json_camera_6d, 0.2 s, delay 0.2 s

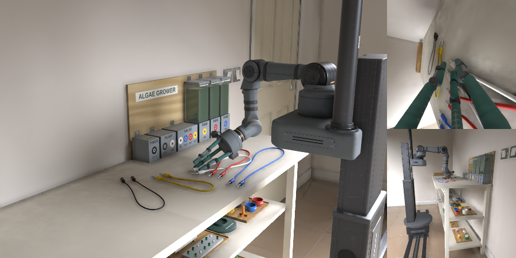R 20 146 1629, -77 53 -34, -26 23 94, 29. Base. Camera 1414, -1 -97 -24
{"arm": {"position": [0.020, 0.146, 1.629], "rotation": [-0.578, -0.815, 0.038, -0.261, 0.229, 0.938], "gripper": 0.029}, "base": [0.000, 0.000, 0.000]}

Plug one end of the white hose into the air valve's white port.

{"arm": {"position": [0.021, 0.148, 1.631], "rotation": [-0.582, -0.812, 0.039, -0.254, 0.227, 0.940], "gripper": 0.019}, "base": [0.000, 0.000, 0.000]}
